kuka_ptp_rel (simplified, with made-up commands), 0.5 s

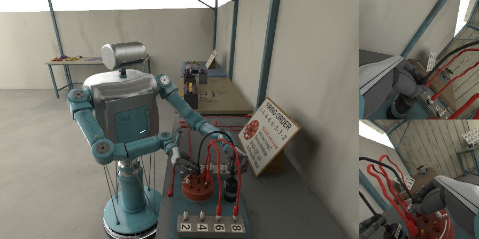R joints 64 4 -80 85 -26 -87 161, 631 36 157, 85 45 -29, 50 -86 11, 12, tips 15 33 125, 21 60 126, 4 60 125. L joints 49 19 -22 62 90 -27 22, 726 152 149, 34 -93 -15, -94 -34 -2, 12, tips 15 -33 124, 21 -60 126, 5 -60 125. Torso joints 269. Base. Camera 1169 -451 699, -73 55 -41, 61 79 -2

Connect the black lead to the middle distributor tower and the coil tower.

R: PTP_REL {A1 -1.22, A2 -0.28, A3 -0.42, A4 -1.92, A5 -1.51, A6 1.39, A7 1.00}
R: GRIP(0.1)
L: PTP_REL {A1 -0.34, A2 -1.63, A3 1.83, A4 -2.81, A5 2.89, A6 -0.72, A7 -6.35}
L: GRIP(0.0)
